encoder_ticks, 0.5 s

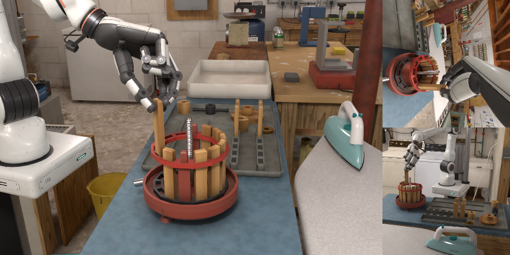R joints 22 -16 119 34 44 -121, 585 -114 278, 48 -37 -79, 66 75 5, 7, tips 21 52 177, 34 80 178, 9 82 178, -15 61 79, -31 59 72. Torso joints 510. Base. Camera 941 -816 538, -34 86 -38, 93 36 -2
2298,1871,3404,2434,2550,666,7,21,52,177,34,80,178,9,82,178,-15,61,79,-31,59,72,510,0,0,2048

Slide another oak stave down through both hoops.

2298,1872,3413,2446,2542,657,0,22,63,173,32,73,176,9,77,176,-15,62,79,-30,59,73,510,0,0,2048
